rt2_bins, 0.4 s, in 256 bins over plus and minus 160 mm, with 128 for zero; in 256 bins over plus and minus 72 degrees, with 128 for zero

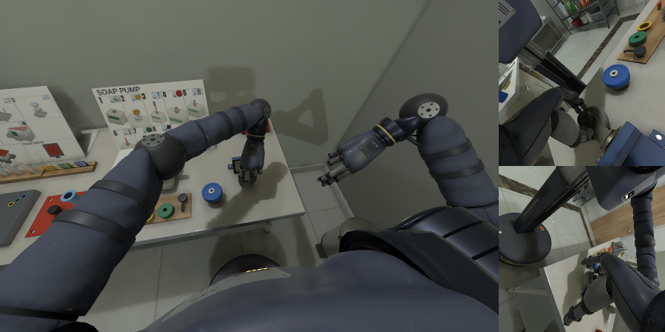R 313 -340 1004, 31 14 -94, -41 91 0, 96, tips 15 -12 123, 24 105 124, 6 106 125, -10 40 66, -21 39 60. L 439 -104 901, -1 -1 -100, 88 -48 0, 38, tips 15 -20 124, 24 -74 126, 6 -73 125, -10 -40 66, -21 -40 59. Base. Head -16 55. Camera 119 -20 1416, 55 -16 -82, -27 -96 0

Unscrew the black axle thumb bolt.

0 128 128 128 128 128 128 0 128 128 128 128 128 128 128 128 128 128 128 128 128 128 128 128 128 128 128 128 129 183 128 123 128 128 134 127 129 132 128 128 128 128 128 128 128 128 128 128 128 128
